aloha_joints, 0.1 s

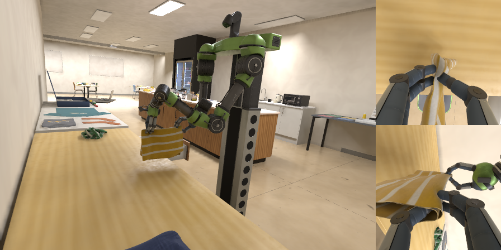R joints -60 -13 131 -28 -99 51, 405 15 1030, 95 0 -31, 31 0 95, 0, tips 0 -6 142, 12 7 144, -12 7 145. L joints -16 22 102 35 -98 115, 590 21 1019, 21 1 -98, 1 -100 0, 0, tips 0 6 141, 12 -12 145, -12 -11 145. Torso joints 675. Base. Camera 955 1108 1309, -49 -85 -21, -87 48 7
[-0.275, 0.378, 1.772, 0.614, -1.707, 2.002, 0.00, 0.000, 0.006, 0.141, 0.012, -0.012, 0.145, -0.012, -0.011, 0.145, -1.054, -0.234, 2.282, -0.485, -1.728, 0.894, 0.00, 0.000, -0.006, 0.142, 0.012, 0.007, 0.144, -0.012, 0.007, 0.145, 0.675, 0.000, 0.000, 0.000]

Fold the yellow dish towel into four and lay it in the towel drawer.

[-0.276, 0.379, 1.771, 0.613, -1.707, 2.002, 0.00, 0.000, -0.012, 0.132, 0.012, 0.007, 0.136, -0.012, 0.006, 0.137, -1.052, -0.235, 2.283, -0.484, -1.727, 0.893, 0.00, 0.000, 0.013, 0.131, 0.012, -0.008, 0.137, -0.012, -0.009, 0.137, 0.675, 0.017, -0.004, -0.059]
